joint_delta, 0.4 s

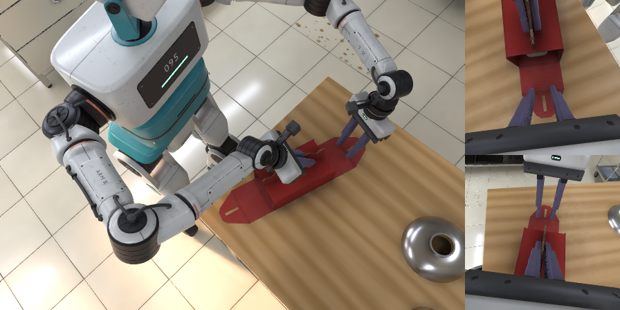R joints 101 22 -113 106 -104 38 32, 476 64 88, 28 50 -82, 87 -49 0, 8. L joints 79 33 -85 64 -78 84 -89, 539 176 31, -16 -29 -94, -87 48 0, 36. Torso joints 373. Base. Camera 633 -328 1063, -32 28 -91, 82 56 -12

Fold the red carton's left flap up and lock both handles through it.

R497498498496503500496497 L542501441508373488526477 B500500500
